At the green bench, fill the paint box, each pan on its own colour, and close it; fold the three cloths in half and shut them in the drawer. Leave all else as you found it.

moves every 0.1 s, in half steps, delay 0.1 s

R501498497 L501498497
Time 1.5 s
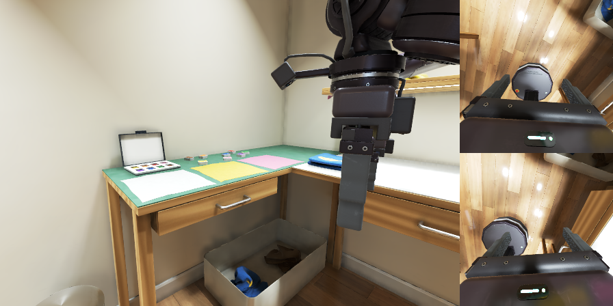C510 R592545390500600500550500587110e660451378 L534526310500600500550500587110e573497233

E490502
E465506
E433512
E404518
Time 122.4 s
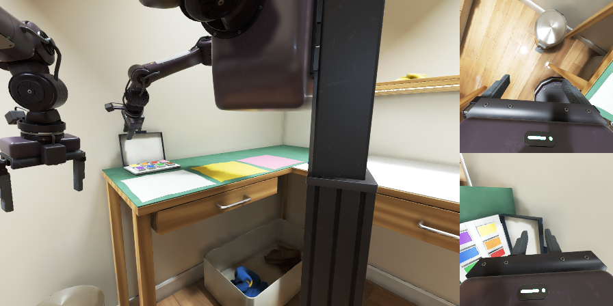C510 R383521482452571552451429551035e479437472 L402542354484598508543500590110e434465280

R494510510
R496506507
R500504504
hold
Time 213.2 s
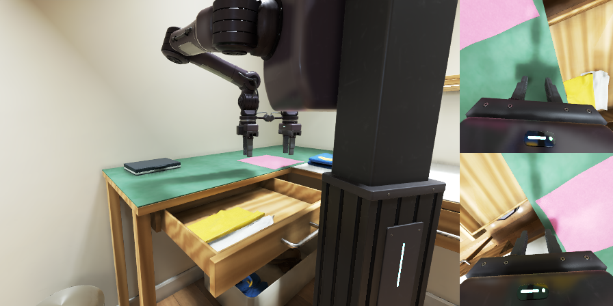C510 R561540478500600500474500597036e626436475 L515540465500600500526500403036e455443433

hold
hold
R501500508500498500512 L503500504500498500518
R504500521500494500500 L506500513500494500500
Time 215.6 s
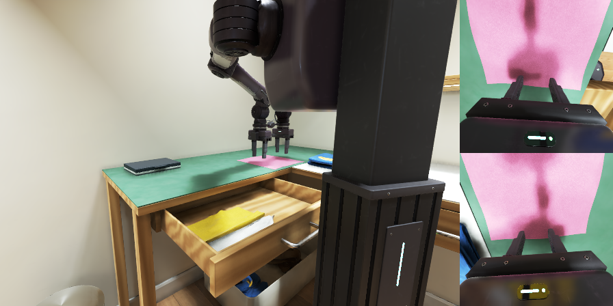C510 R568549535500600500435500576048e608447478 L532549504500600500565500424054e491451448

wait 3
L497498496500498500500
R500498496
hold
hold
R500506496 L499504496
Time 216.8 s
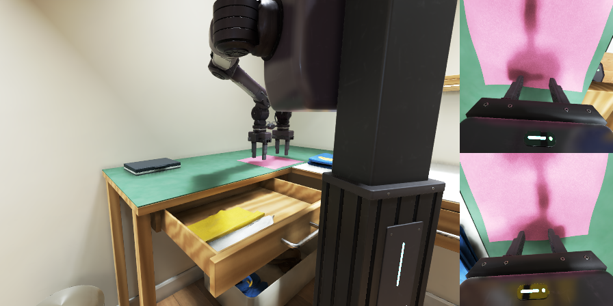C510 R568552535500600500435500576048e607449478 L532552504500600500566500424054e492453448

R499516496 L499516496
R499512496 L499512496
R499510496 L499510496
R500508496 L499508496
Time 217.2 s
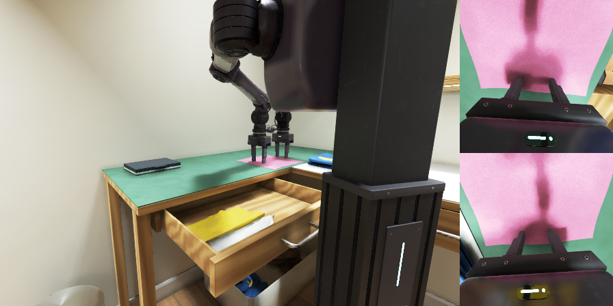C510 R568556535500600500435500576048e606451478 L532556504500600500566500425054e492455448

R500504496 L500506496
R500502496 L500504498
R500504496 L498504498
hold
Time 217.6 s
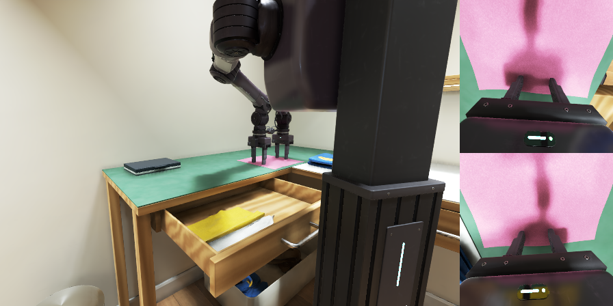C510 R568557535500600500435500576048e606452478 L532557504500600500566500424054e493456448

hold
R500504496500500500497 L500504498500500500497
hold
hold
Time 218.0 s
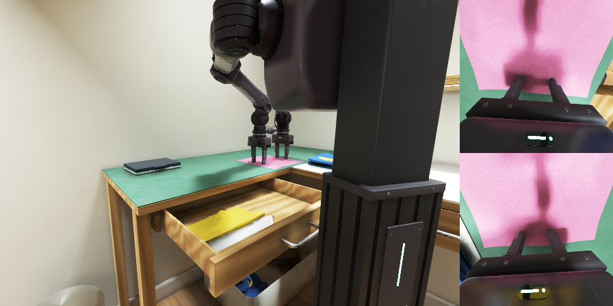C510 R568557535500600500435500576048e605453478 L532557504500600500565500424054e493457448

hold
R498504498500500500497 L498504498500500500497
hold
R500504498500500500497 L498504498500500498497
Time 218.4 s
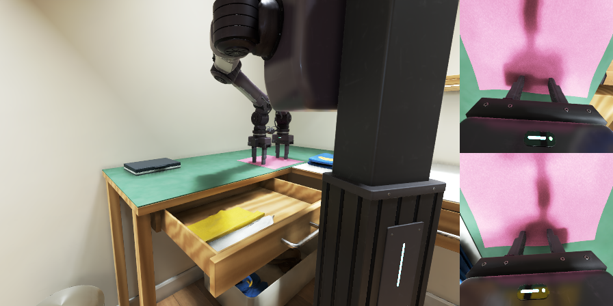C510 R568557535500600500435500576043e605453478 L532557504500600500565500424050e494457448

hold
R500504496500500500497 L499504496500500500497
hold
R500504496500500500497 L500504496500500500497
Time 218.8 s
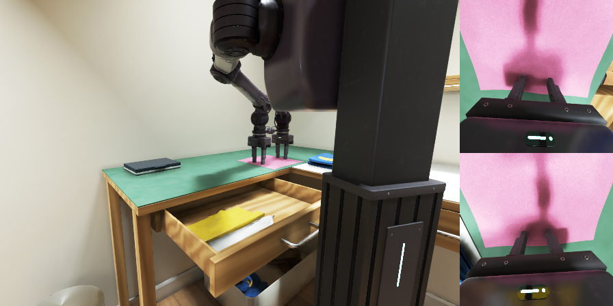C510 R568557535500600500435500576039e605453478 L532557504500600500565500424045e493457448

hold
R500504498500500500497 L498504498500500500497
hold
R500504496500500500497 L498504498500500500497
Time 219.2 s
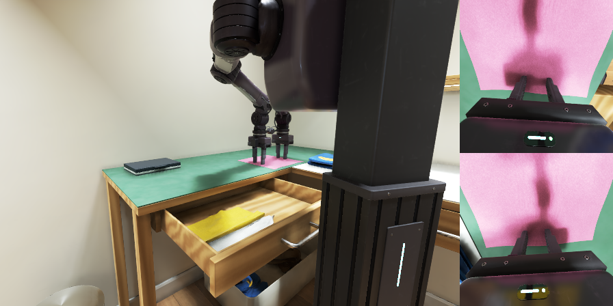C510 R568557535500600500435500576035e605453478 L532557504500600500565500424041e493457448

hold
R500504496500500500497 L498504498500500500497
hold
R500504498500500500497 L499504496500500498497
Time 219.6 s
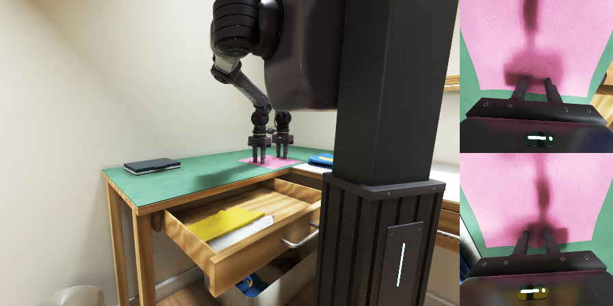C510 R568557535500600500435500576031e605453478 L532557504500600500565500424036e494457449

hold
R500504496500500500497 L499504496500500500497
hold
R500504496500500500497 L499504496500500500497
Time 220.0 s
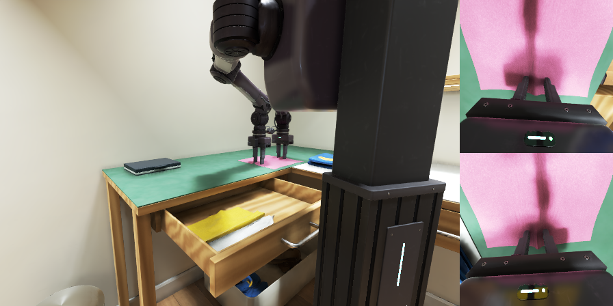C510 R568557535500600500435500576027e605453478 L532557504500600500565500424032e493457448

hold
R498504498500500500497 L498504498500500500497
hold
R500504496500498500497 L498504498500498500497
